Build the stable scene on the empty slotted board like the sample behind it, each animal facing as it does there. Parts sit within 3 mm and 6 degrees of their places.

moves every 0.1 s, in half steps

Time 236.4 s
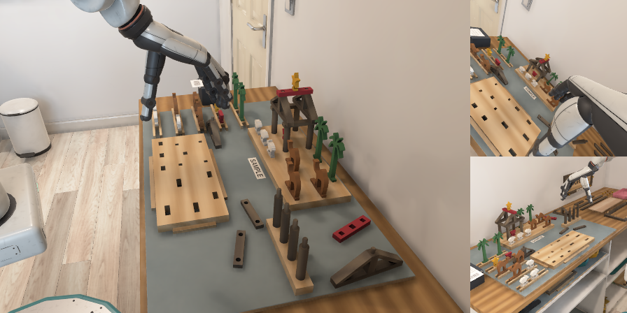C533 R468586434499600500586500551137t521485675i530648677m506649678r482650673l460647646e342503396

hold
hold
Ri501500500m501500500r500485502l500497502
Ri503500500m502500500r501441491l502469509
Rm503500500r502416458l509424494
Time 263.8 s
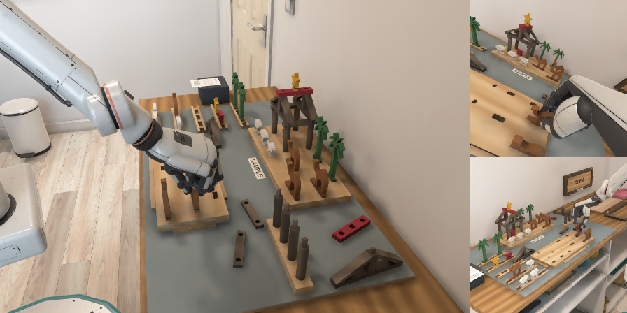C533 R473632422498598519598498522007t521550676i534578679m509579678r485561579l469559572e364503397

R502500501502504501500
hold
R500502500500502500500
R501502498500504500500
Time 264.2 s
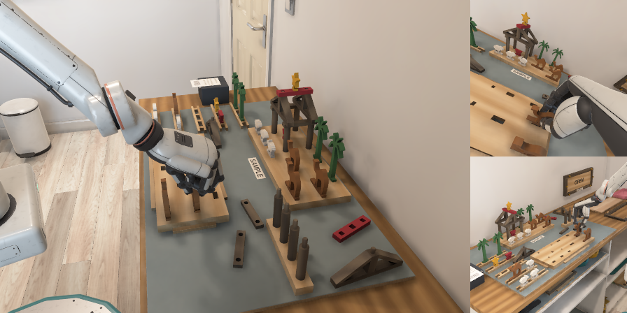C533 R473632422498598520598498519007t521550676i534578679m509579678r485561579l469559572e365503397

R501504498
R500504500
R498504499
R498504499t503515495i499492497m499492496
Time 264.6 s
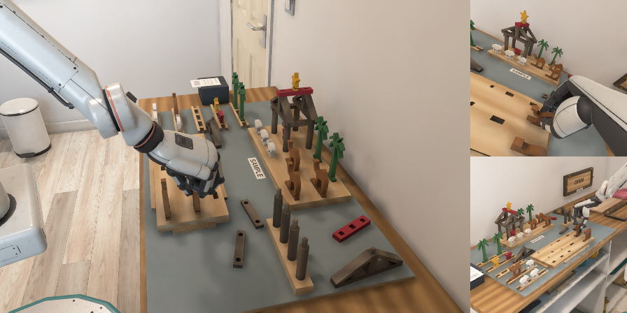C533 R473633422498598520598498519007t521550676i534578679m509579678r485561579l469559572e366503397

R500506500
R500508500
R500508500
R498510499
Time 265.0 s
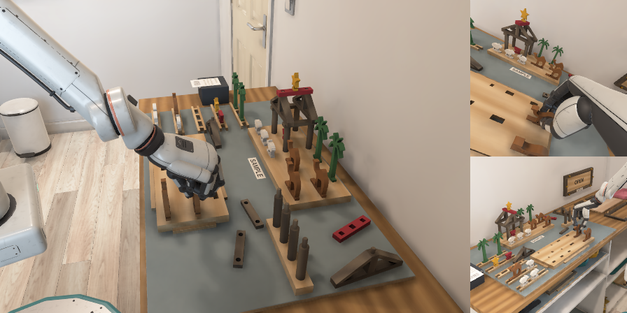C533 R473635422498598520598498519007t522550676i535578679m509579678r485561579l469559572e367504397

R498508499
hold
R498498499
hold
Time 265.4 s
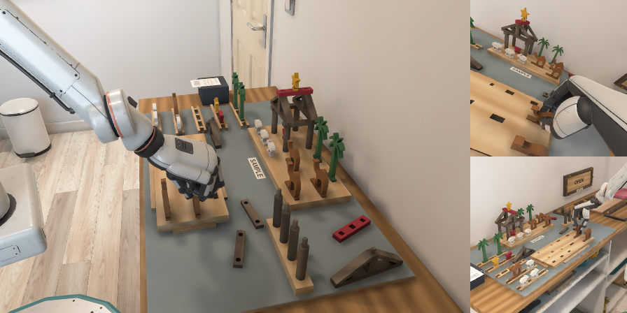C533 R473636422498598520598498519007t522550676i535578679m509579678r485561579l469559572e368504397

R500500500
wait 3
Rt502509497i499495498m499496498
Rt500502500i500499500m500499500
Rt500499500i500501500m500501500
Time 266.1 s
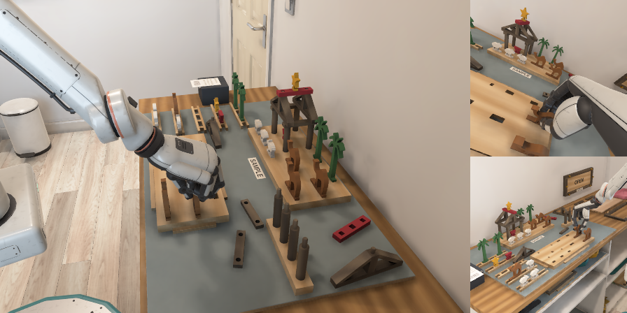C533 R473636422498598520598498518008t522549676i535578679m509579678r485561579l469559572e368504397

Rt500499500i500502500m500502500
Rt500499500i500502500m500502500
R500498500502500501500t500498500i500503500m500503500
Rt500492500i499510500m500508500r500498503l501498503
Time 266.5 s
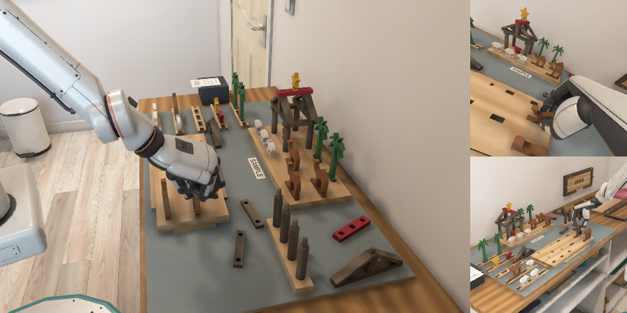C533 R473636422498598520598499519012t521548677i535580679m509582678r485561579l469559572e368504397

R498498499t500492500i499511500m500509500r500499505l501497504
Rt500495500r500497510l501497508
Rt500499500l500499505
Rt500501500i500501499r500500505l501499503
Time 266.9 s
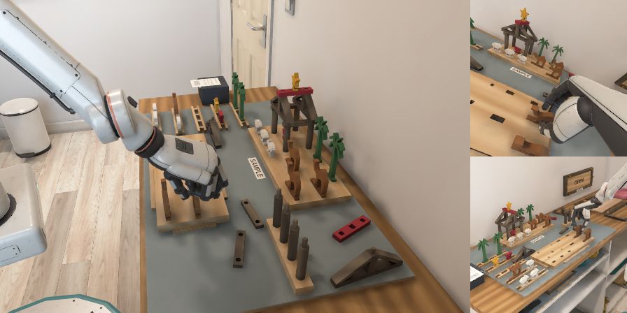C533 R473636422497598521598499518029t521541677i534591679m509591678r486558589l469556580e368504397

Rr500500503l501500502
Rt500501500r500500503l501500502
Rl501500502
R500494500r500499502l500500503
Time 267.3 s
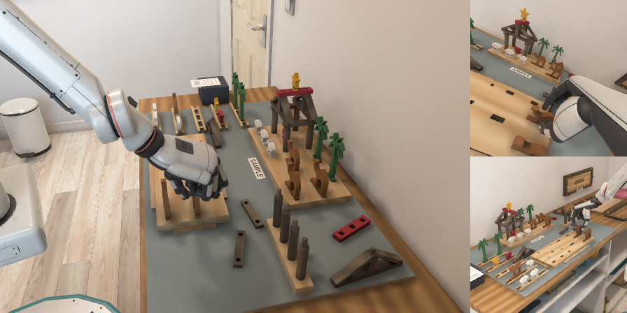C533 R473636422497598521598499518028t521542677i534591678m509591678r486558592l470556582e368504397

R500484500r500499502
R503468499t500497500i500503500m500504500
R506448497498498499500l501500501
R519430488498494499500t500497500
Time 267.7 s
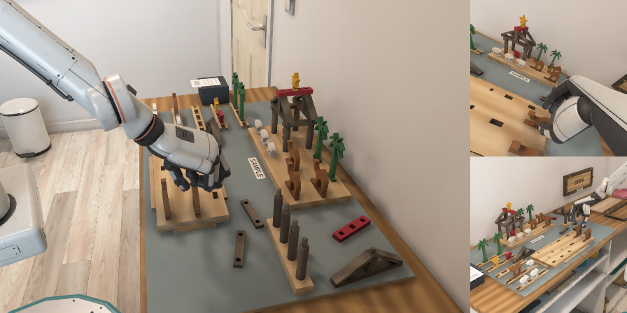C533 R474627421498598520598498520034t521539677i534594678m509594678r486557594l470556585e363503397

R538424473496488500500
R558430459493482501500
R572450449491476500500
R583468443492472498500
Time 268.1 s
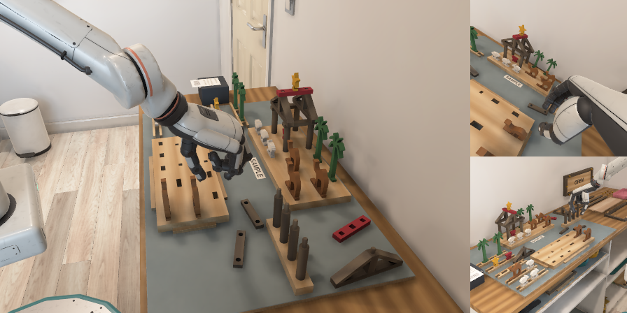C533 R488614412496599514594499534035t521538677i534594678m509595678r486557594l470556585e367504396

R587478439492472498500
R586482441493474496500
R586480441491474495500
R584482442492474493500
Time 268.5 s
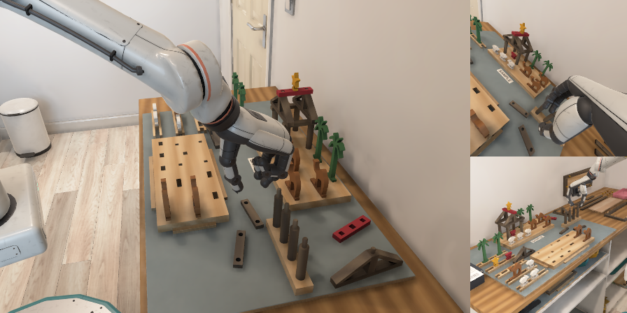C533 R507610399495600507584500554035t521538677i534594678m509595678r486557594l470556585e387510391

R584484442492472493500
R580494444492474493500
R569514452492478493500
R552530465497484494500
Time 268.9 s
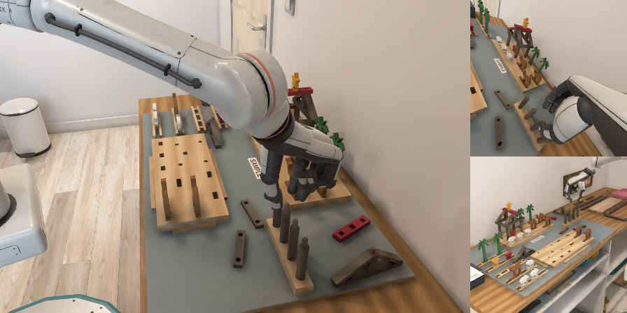C533 R524611387498600501573501569035t521538677i534594678m509595678r486557594l470556585e405520384

R529534482498492495500
R507524495
R497508501
R497500501
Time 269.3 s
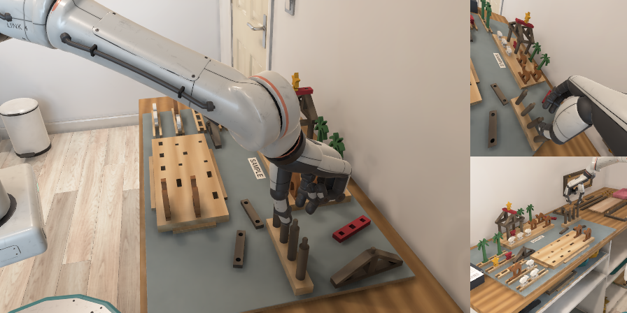C533 R527616385500600501571500570035t521538677i534594678m509595678r486557594l470556585e410525382

hold
hold
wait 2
R496496502
R495496502
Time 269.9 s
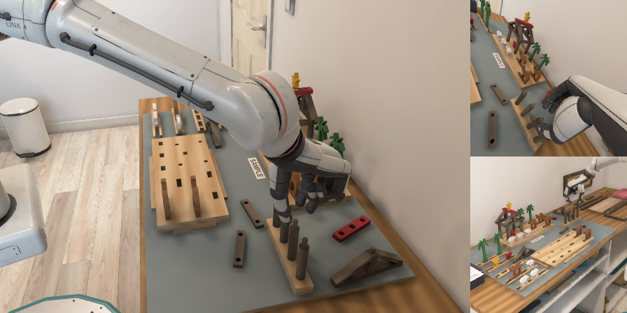C533 R526616386500600501571499570035t521538677i534594678m509595678r486557594l470556585e410524382

hold
hold
hold
R498508499
R499520497
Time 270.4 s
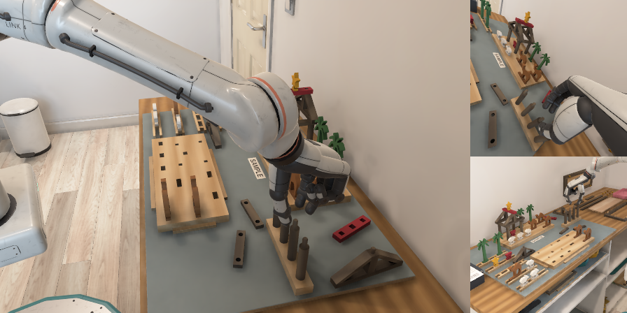C533 R526617385500600501571499570035t521538677i534594678m509595678r486557594l470556585e410524382

R498534499
R498542499
R497544501
R497542501t500503500i500498500m500497500
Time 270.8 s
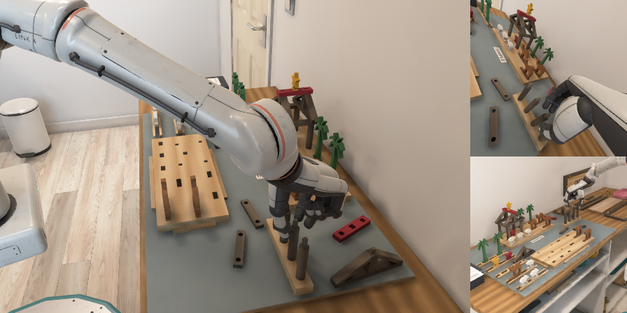C533 R527627385500600501571500570035t521538677i534594678m509595678r486557594l470556585e412527382

R497534501t500506500i500496500m500495500
R497524501498498499500m500495500
R497510501t500505500i500496500m500495500
R497500501500500500500t500504500i500496500m500495500
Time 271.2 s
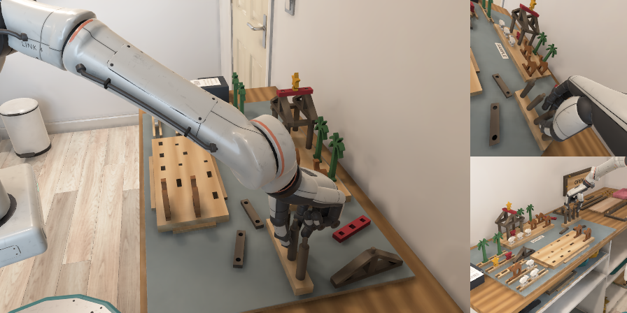C533 R527632385500600500571500571023t521545677i534590678m509589678r486557594l470556585e414528381

Rt500504500i500496500m500495500
Rt500504500i500496500m500495500
Rt500504500i500496500m500495500
R497498501t500504500i500496500m500495500
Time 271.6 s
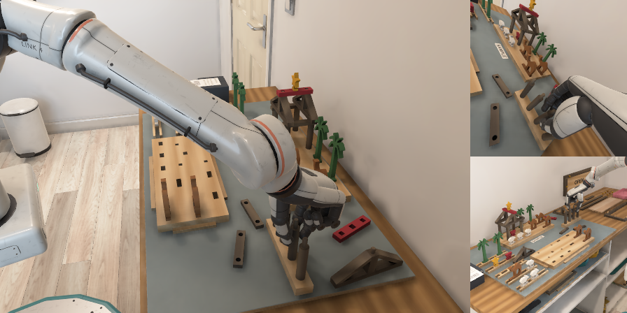C533 R527631385499600501571500570013t522549677i534584678m509583678r486557594l470556585e414528381

R497496501t500501500i500496500m500498500
R497482501t500499500i500496500m500500499
R497464501i500495500
R497442501t500504499i499500500m500497499
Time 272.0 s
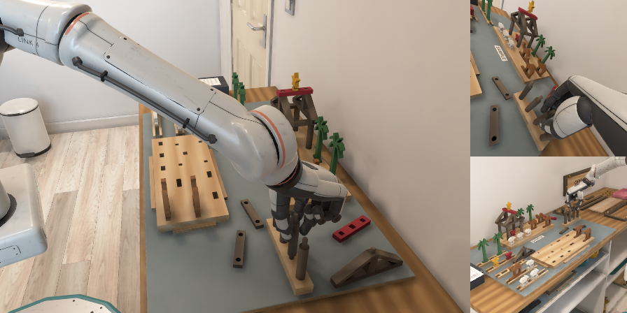C533 R526627385500600501571500570013t521547677i534580678m509582678r486557594l470556585e413527382

R497426501t501509498i499499499m500495499r500500498l500500498
R494406506500502500500t501513496i499498498m500494498r500500496l501500496
R489396515t501511497i499496498r500500496
R481394533500504500500t500510497r500500496l501501496
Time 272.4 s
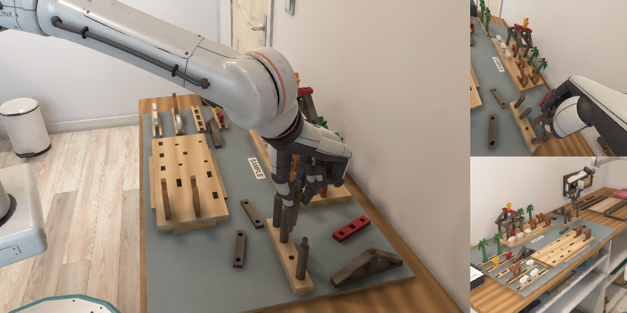C533 R525606387500600501572500569010t522551676i534582677m509581678r486557590l470556581e408522383

R472410549500506500500t500510497m499494497r500500496l501501496
R461436572500508500500t500512497i499495499r500500496
R452468590500510500500m500493497r500501496l500501497
R448492599500512500500r500501496l500501497
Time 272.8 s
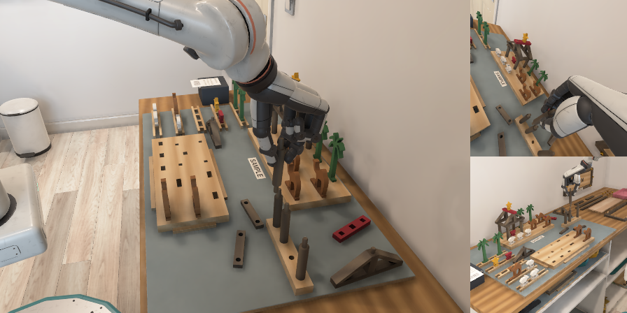C533 R517595404500600500577499564009t522551677i533581678m509581678r486557585l470557577e395513391

R448504599500512500500t500512496r500501496l500501497
R447510599500512500500
R448510597500512500500i499495498m499493497r500501497l500501497
R448510597503512499500
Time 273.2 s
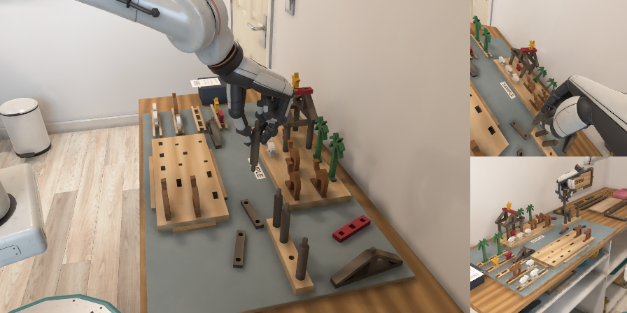C533 R506598425501600500583500556009t522551676i533581678m509581678r486558581l469559573e382507398

R448510599503512499500
R447510599501512498500r499502499l500501499
R448510599500512500500
R448510599502512501500
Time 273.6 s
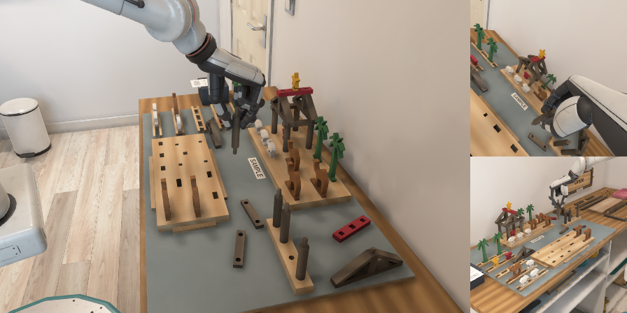C533 R494601447501600500588499548009t522551676i534581678m509581678r486560580l469560572e373505402

R449510598503512499500r500502499
R450510593503512499500
R450508593503512499500
R450512593502512501500
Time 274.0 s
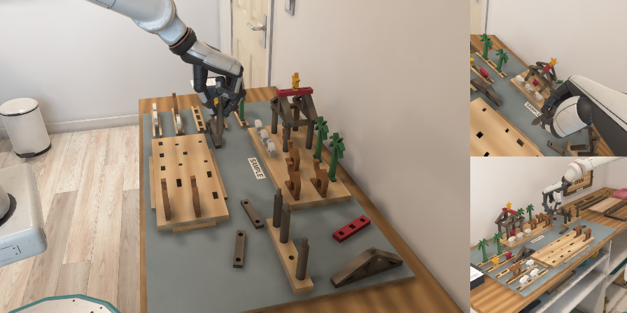C533 R483603468502600500592498540009t522551676i534581678m509581678r486561579l469560572e368504404

R452512593502512501500
R450518593502512501500
R450524593503510499500
R451536592503510499500
